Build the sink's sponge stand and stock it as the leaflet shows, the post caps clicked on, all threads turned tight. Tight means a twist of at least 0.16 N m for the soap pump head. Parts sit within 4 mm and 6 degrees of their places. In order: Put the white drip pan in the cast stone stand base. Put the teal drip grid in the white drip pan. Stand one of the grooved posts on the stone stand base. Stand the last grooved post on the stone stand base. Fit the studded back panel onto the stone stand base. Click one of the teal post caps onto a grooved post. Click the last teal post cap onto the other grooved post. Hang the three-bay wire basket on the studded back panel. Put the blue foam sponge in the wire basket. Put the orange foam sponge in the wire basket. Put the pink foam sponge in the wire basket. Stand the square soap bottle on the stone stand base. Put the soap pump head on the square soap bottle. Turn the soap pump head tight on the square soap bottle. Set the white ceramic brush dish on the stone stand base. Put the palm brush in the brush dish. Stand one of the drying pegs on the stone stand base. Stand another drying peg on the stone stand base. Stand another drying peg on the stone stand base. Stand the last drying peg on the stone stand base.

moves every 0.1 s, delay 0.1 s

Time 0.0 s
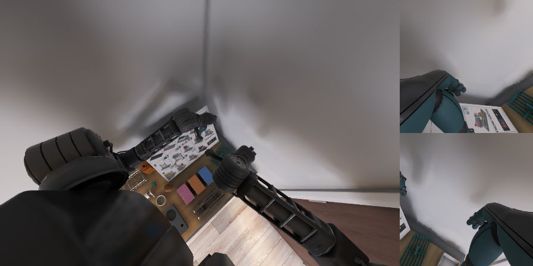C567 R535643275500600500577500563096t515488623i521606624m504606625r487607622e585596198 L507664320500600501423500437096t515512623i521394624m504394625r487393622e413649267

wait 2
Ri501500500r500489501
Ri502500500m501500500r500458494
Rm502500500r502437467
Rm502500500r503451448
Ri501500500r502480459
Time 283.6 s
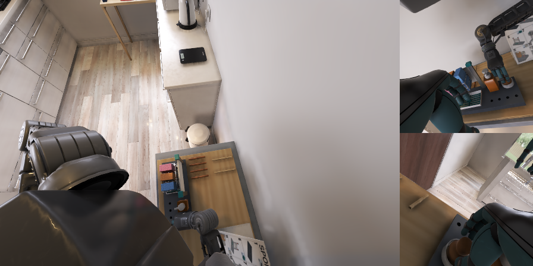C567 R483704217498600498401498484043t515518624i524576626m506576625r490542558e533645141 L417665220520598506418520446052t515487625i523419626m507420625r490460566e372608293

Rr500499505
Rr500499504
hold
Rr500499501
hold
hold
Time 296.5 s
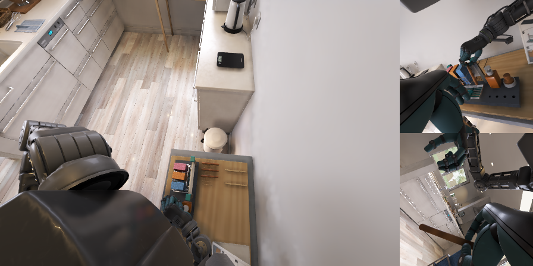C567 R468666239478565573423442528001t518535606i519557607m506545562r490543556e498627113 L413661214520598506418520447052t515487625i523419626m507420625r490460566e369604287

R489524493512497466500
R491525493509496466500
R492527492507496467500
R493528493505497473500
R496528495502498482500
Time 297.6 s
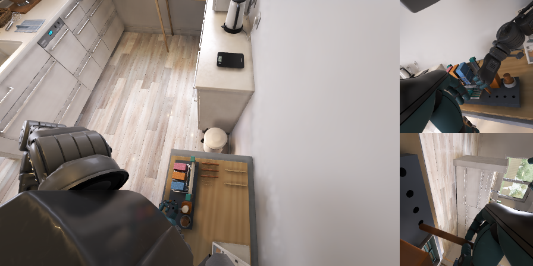C567 R463687234518549586402510515001t518535606i519557607m506545562r490543556e493623110 L413661214520598506418520447052t515487625i523419626m507420625r490460566e369604287

R497502500498502503500
R497503502
R497504504
R499505505
R498504505
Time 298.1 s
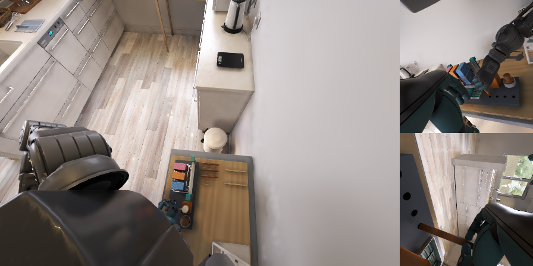C567 R462689236518551584402508516001t518535606i519557607m506545562r490543556e491624112 L413661214520598506418520447052t515487625i523419626m507420625r490460566e369604287

R498504505
R498504505
R500502501502500501500
R501501496505500502500
R503501492506500502500
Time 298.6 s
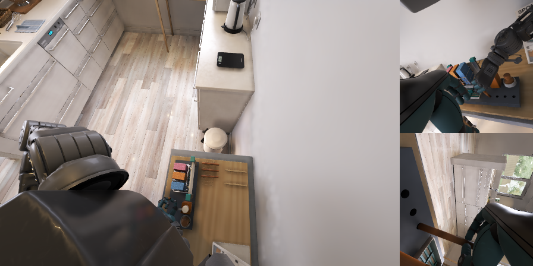C567 R461691238518550585402507516001t518535606i519557607m506545562r490543556e491626114 L413661214520598506418520447052t515487625i523419626m507420625r490460566e369604286

R503500493506500502500
R502498495507500503500
R504501493506500502500
R505504493
hold
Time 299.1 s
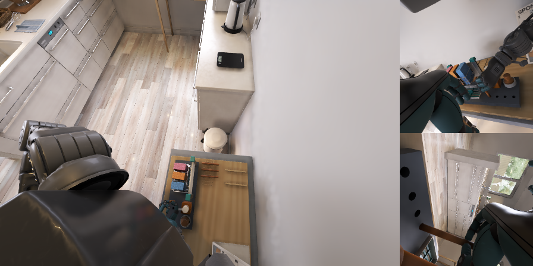C567 R463691234516540590401501517001t518535606i519557607m506545562r490543556e516631115 L413661214521598506418520447052t515487625i523419626m507420625r490460566e369604287

hold
R500500500
hold
hold
R500502500
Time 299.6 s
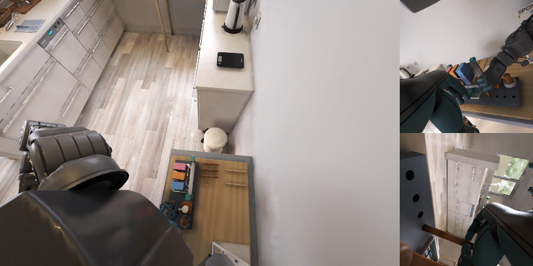C567 R463691233516540590401501517001t518535606i519557607m506545562r490543556e521632116 L413661214520598506418520447052t515487625i523419626m507420625r490460566e369604287

R500504500
R500505500
R500505500
R501504500
hold
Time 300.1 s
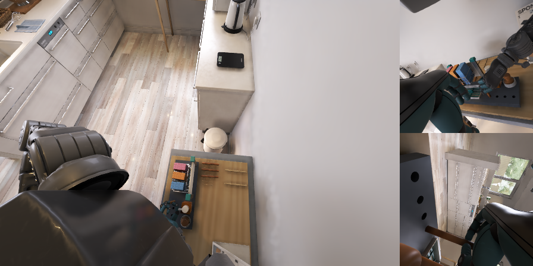C567 R463693233516540590401501517001t518535606i519557607m506545562r490543556e526633119 L413661214520598506418520447052t515487625i523419626m507420625r490460566e369604287

hold
hold
hold
Rt500501500i500498499
Rt499500500i500499500
Rt500498500i500502500
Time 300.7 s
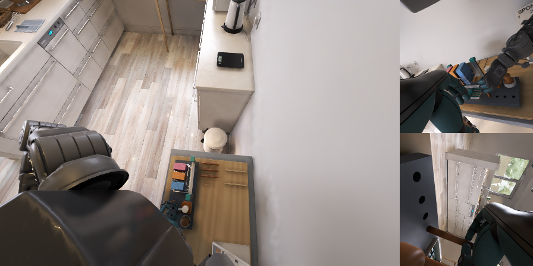C567 R463693233516540590401501517001t518535606i519557608m506545562r490543556e527634120 L413661214520598506418520447052t515487625i523420626m507420625r490460566e369604287

Rt500495501i500505500
Rt500494500i499507500m500499503r500499502
Rt500497500m500499506r500499505
Rr500499505
Rt500501500m500500506r500499506
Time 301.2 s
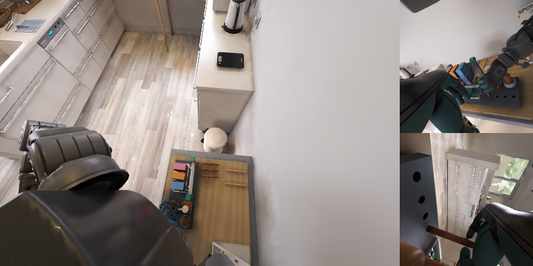C567 R463693233516540590401501517009t517529606i518563608m506544564r490542557e527634120 L413661214520598506418520447052t515487625i523419626m507420625r490460566e369604287

Rm500500506r500499505
Rr500499504
hold
Rm500500501
hold
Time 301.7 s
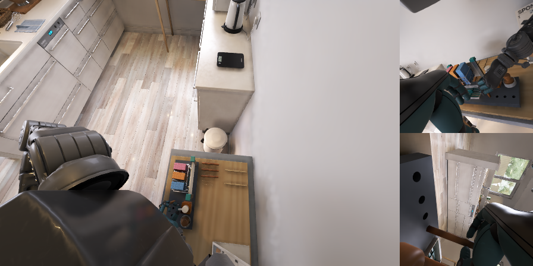C567 R463693233516540590401501517009t518530606i518564608m506544573r490540566e526634120 L413661214520598506418520447052t515487625i523419626m507420625r490460566e369604287

Rm500500501
hold
hold
hold
hold
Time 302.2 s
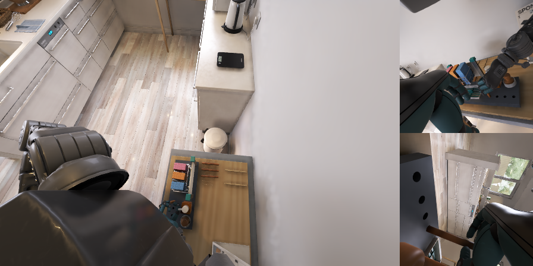C567 R463693233516540590401501517009t518530606i518564608m506544574r490540566e527634120 L413661214520598506418520447052t515487625i523419626m507420625r490460566e369604287

hold
hold
hold
R497494486
R496488473
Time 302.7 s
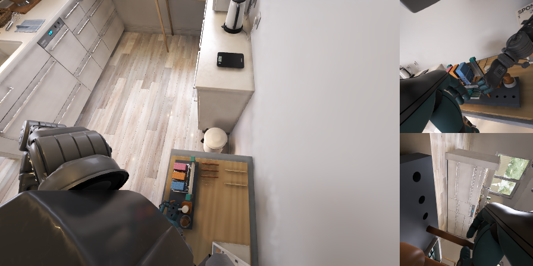C567 R463693233516540590401501517009t518530606i518564608m506544574r490540566e527634120 L413661214520598506418520447052t515487625i523419626m507420625r490460566e369604287

R498482469500502500500
R503476477501504499500i500499500
R513466491503508498500
R525459503505512498500e491479476
R534460516507515497500
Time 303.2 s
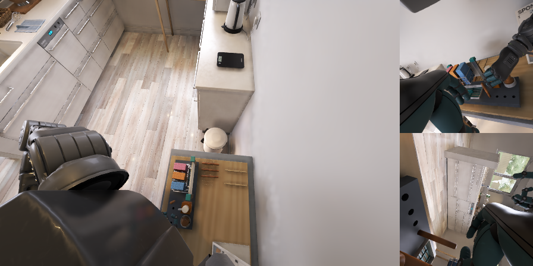C567 R463684222519539590402501521009t518530606i518564608m506544574r490540566e528624108 L413661214520598506418520447052t515487625i523419626m507420625r490460566e369604287

R537464525507515497500
R538467529507516499500
R538469530507516501500
R535478534506516505500
R530489537504516511500e476517515
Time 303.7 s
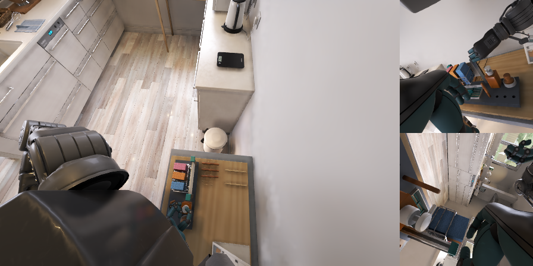C567 R485663234547527584413499549009t518530606i518564608m506544574r490540566e522621104 L413661214520598506418520447052t515487625i523419626m507420625r490460566e369604287

R526499533502517519500
R524507524499518525500
R526513512495519523500
R526516503492518520500
R522518502490516518500
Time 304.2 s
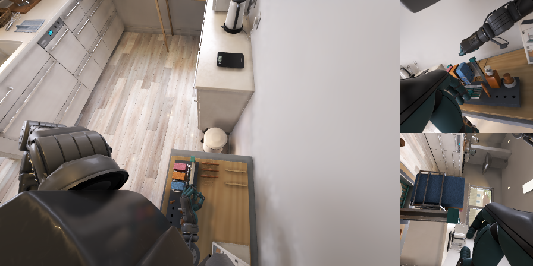C567 R500663247559545567437474573009t518530606i518564608m506544574r490540566e510628112 L413661214520598506418520447052t515487625i523419626m507420625r490460566e369604286

R518519506490514518500
R514519509490511518500
R511519509489508519500
R511518508489506519500
R511518508489504519500
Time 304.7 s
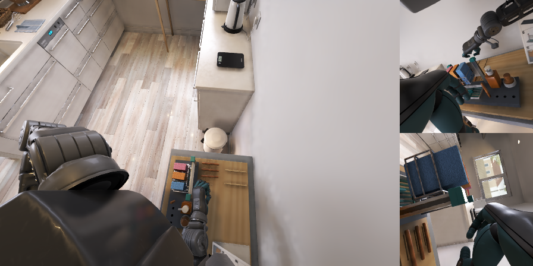C567 R509674249552574542465473590009t518530606i518563608m506544574r490540566e510634119 L413661214520598506418520447052t515487625i523419626m507420625r490460566e369604286

R512519508488503519500
R513520509488503519500
R514521511488504521500
R515523512487504522500
R517526514487506524500
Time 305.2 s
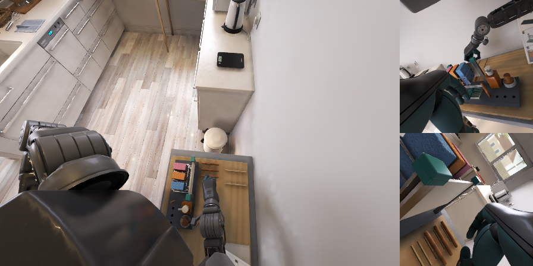C567 R514686253524595522480483596009t518530606i518563608m506544574r490540566e523640130 L413661214520598506418520447052t515487625i523419626m507420625r490460566e369604287

R518529515488508526500
R518533516489511528500
R518534516490513529500
R515529514493513525500
R511521510496511518500
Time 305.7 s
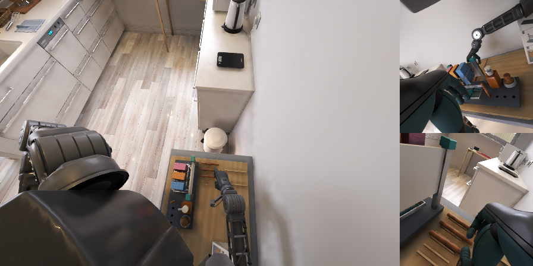C567 R522702261478598501500499600009t518530606i518563608m506544574r490540566e534644146 L413661214520598506418520447052t515487625i523419626m507420625r490460566e369604286

R505512505498506509500
hold
hold
R500500499500500500500
hold
R500500500
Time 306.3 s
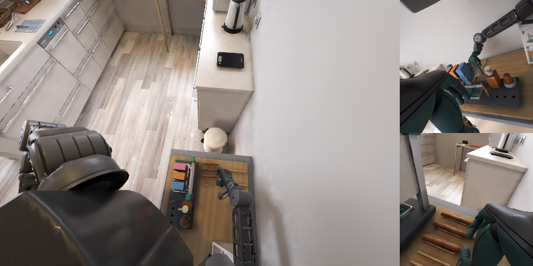C567 R524707263462593500509504599009t518530606i518563608m506544574r490540566e535644151 L413661214520598506418520447052t515487625i523419626m507420625r490460566e369604287

R499502500
R498512501501501500500
R497522502
R497525501501501501500
R499521501
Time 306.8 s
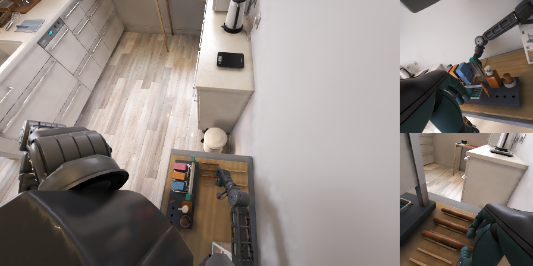C567 R524712264462593501510503599009t518530606i518563608m506544574r490540566e534645152 L413661214520598506418520447052t515487625i523419626m507420625r490460566e369604287

R500513500
hold
R500500500
hold
hold
